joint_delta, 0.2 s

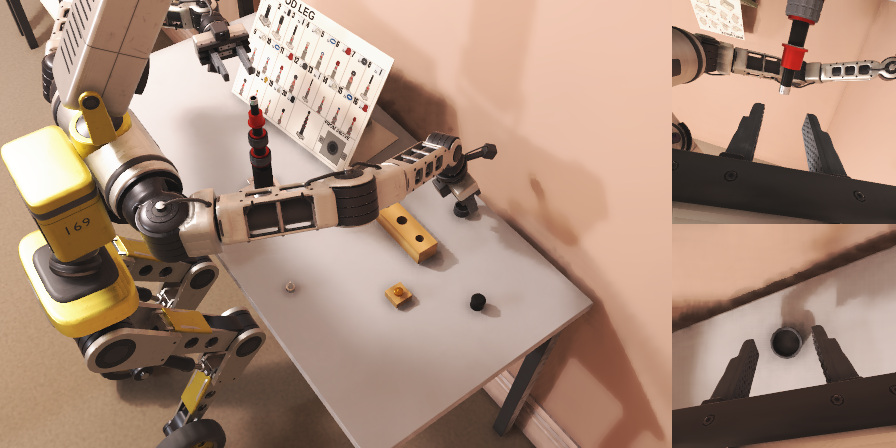R joints 94 28 -123 51 -80 48 32, 670 -294 49, 40 -5 -91, -13 -99 0, 55. L joints 73 68 -76 115 -7 55 -89, 350 93 290, -19 -98 0, 98 -19 0, 40. Torso joints 269. Base. Camera -117 -929 1186, 35 51 -78, 82 -57 0

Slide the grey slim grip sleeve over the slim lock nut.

R491498499497498492502500 L500499500500500500500500
